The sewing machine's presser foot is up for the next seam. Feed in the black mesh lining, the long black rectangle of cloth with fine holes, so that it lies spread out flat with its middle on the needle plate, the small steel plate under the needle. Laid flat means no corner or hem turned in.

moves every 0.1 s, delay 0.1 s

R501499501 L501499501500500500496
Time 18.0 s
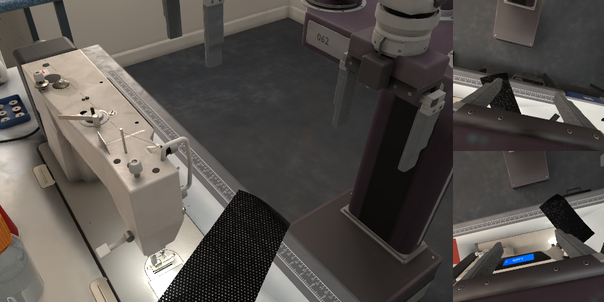C540 R487577406500600500556500417110e530507453 L553595368500600500556500417110e597493398

L497504502500500501500
L490511503499501503491
L481521503498501506500
L472530504498501509491
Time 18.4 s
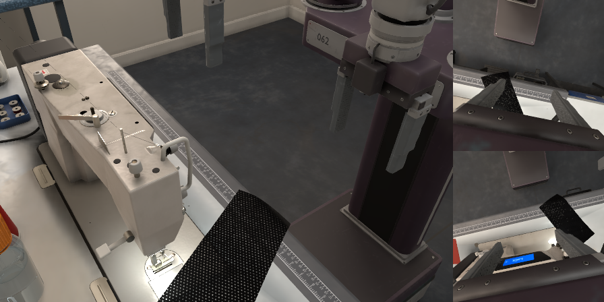C540 R487577406500600500556500417110e530507453 L547602368494600499556502417088e594494397

L466534504497501511500
L464535502495501512490
L464533499494501513500
L465531497493500513491
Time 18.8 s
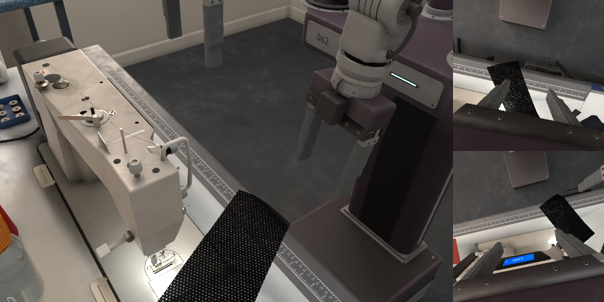C540 R487577406500600500556500417110e530507453 L534615369480598494554505416078e583499393

L465529494492499513500
L464528492491499513490
L465525489490498513500
L466523487489498513494
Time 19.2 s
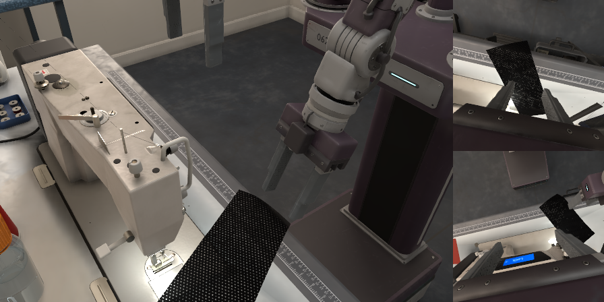C540 R487577406500600500556500417110e531507453 L519628365464592482554505416059e570509390

L469519487488498512500
L474516488489499511497
L481511490491499509500
L488506493494499507500
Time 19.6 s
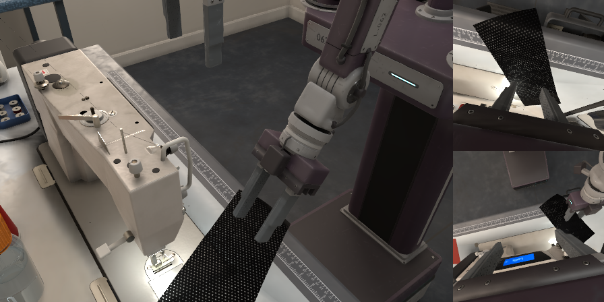C540 R487577406500600500556500417110e531507453 L507636360451581467556500417050e560519389

L494503496496499504500
hold
hold
hold
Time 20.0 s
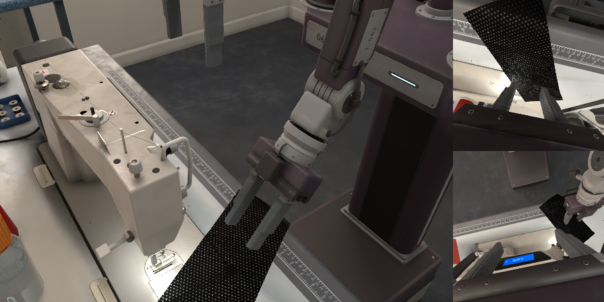C540 R487577406500600500556500417110e531507453 L506636359449579465557500417050e558522390

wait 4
L501509502
L501519503
L501524502
L501523501
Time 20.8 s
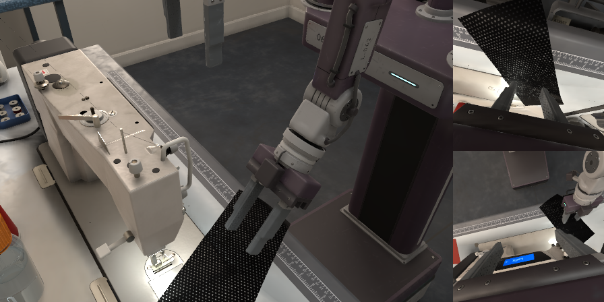C540 R487577406500600500556500417110e531507453 L506643360450579465557500418050e555527389

L501517501
L501510501
L501504500
L501501500
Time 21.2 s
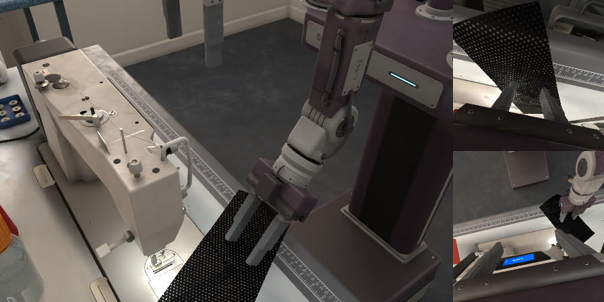C540 R487577406500600500556500417110e531507453 L506648360449579465556500417050e553532388

hold
hold
hold
L498501498500500501500
L495500496500500502500
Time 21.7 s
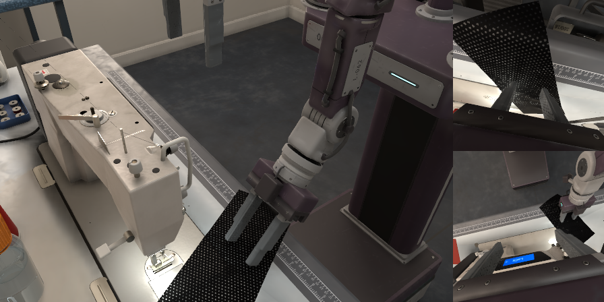C540 R487577406500600500556500417110e530507453 L505648359448578465557500418050e553533388

L491499493502500505500
L487498490504500508500
L484498488503500508500
L483499488500500505500
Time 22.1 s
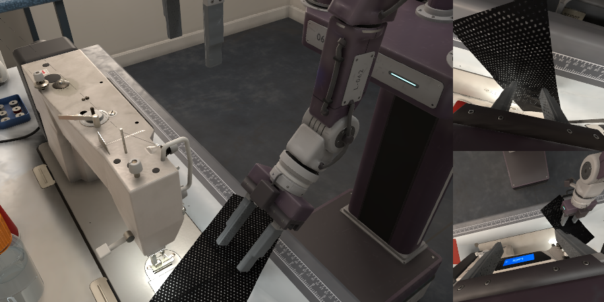C540 R487577406500600500556500417110e530507453 L499648355441574467556508418050e553535384

L483500489495500502500
L482501492492500500500
L482500497491500500500
L482499501491500500500
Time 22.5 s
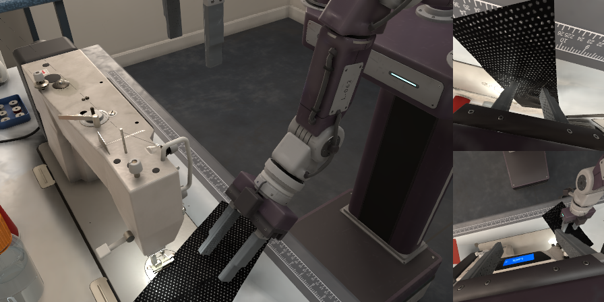C540 R487577406500600500556500417110e531507453 L493648352441570460556501417050e551539386

L482499504493500501500
L481500508496500502500
L482501512499500503500
L485501514500500503500
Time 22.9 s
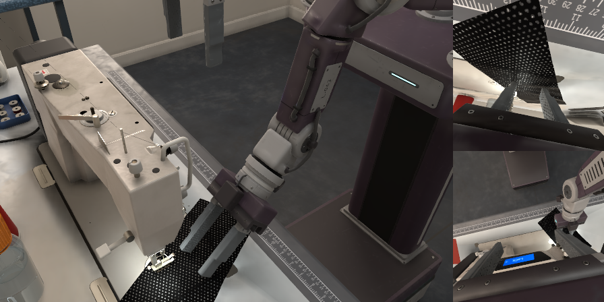C540 R487577406500600500556500417110e531507453 L485647355439566456556497417050e548543391

L487501514501500502500
L489501514501500502500
L492501511
L496501508
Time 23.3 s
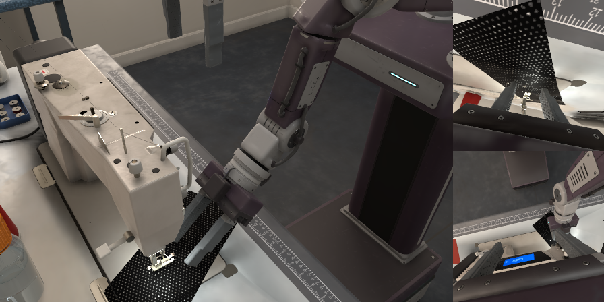C540 R487577406500600500556500417110e531507453 L479647361437564456557500418050e547545395

L499501504
L500501502
hold
hold
L502497501
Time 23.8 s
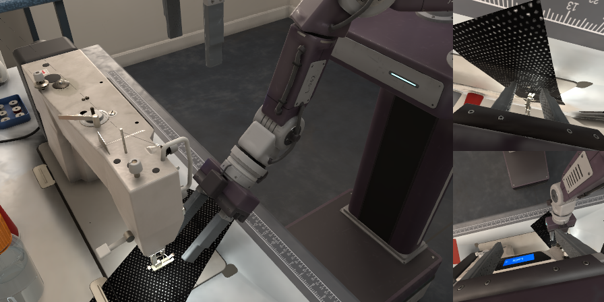C540 R487577406500600500556500417110e530507453 L479647361437564456557500418050e546545396

L504492503500501500520
L508486506500500500500
L514483510501500499540
L521478514501500498500
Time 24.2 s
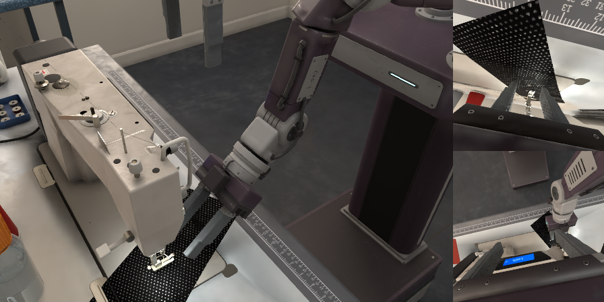C540 R487577406500600500556500417110e531507453 L481644363437564457556500417067e548539397

L527473518502500497527
L530470521504500495500
L531470522505500493500
L530473520505500493500
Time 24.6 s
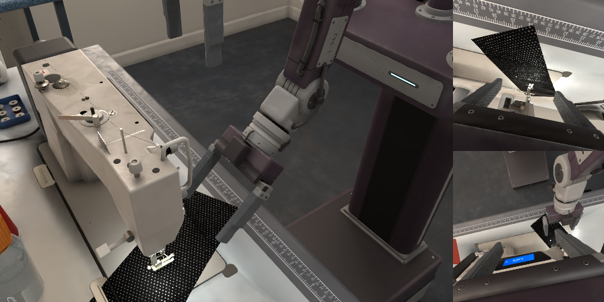C540 R487577406500600500556500417110e530507453 L493633371440569460556500417109e555523402

L527477518504500494500
L519484513503500495500
L511491507502499496500
L505496503
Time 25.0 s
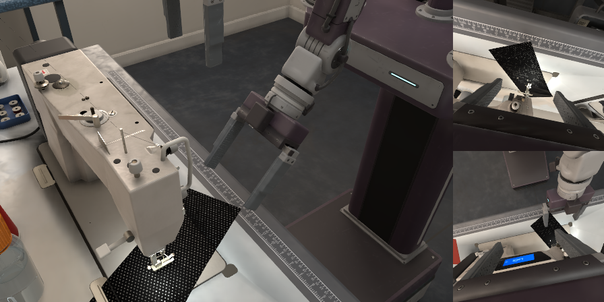C540 R487577406500600500556500417110e530507453 L502624377446576464556500417109e562513404

hold
hold
hold
hold
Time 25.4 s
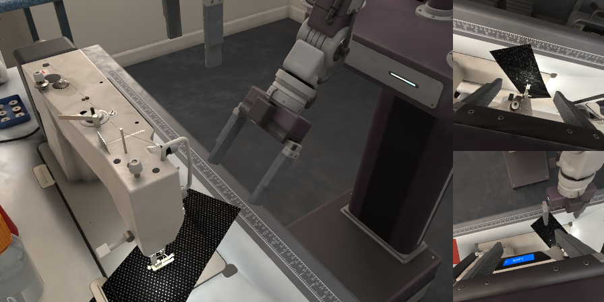C540 R487577406500600500556500417110e530507453 L503624377447577464557500418109e562512405

hold
hold
hold
hold
